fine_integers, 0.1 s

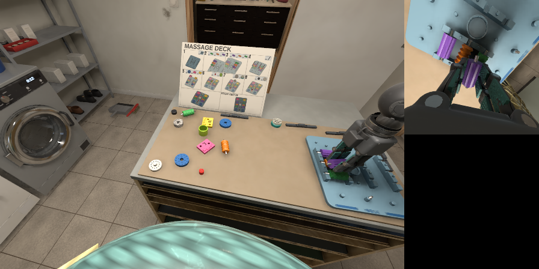R 556 -282 94, 1 1 -100, -93 -37 -1, 28. Camera 126 26 538, 65 23 -73, 34 -94 0
55556,-28245,9382,-25908,17533,37,2772

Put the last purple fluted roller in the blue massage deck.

56134,-34269,9342,-24867,19139,-188,1894
